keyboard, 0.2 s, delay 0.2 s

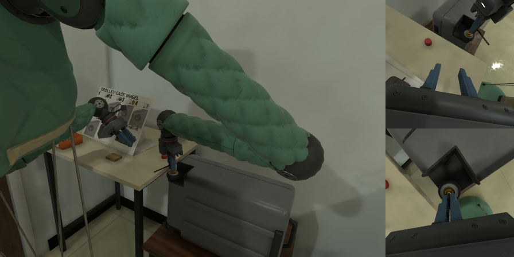R -54 507 885, 10 99 8, 61 0 -79, 5. L -249 449 986, 71 70 -10, -14 0 -99, 40. Base. Camera 559, 2 35 94, 100 -7 0

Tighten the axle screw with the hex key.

R> d2 w1 k3 j4 x5
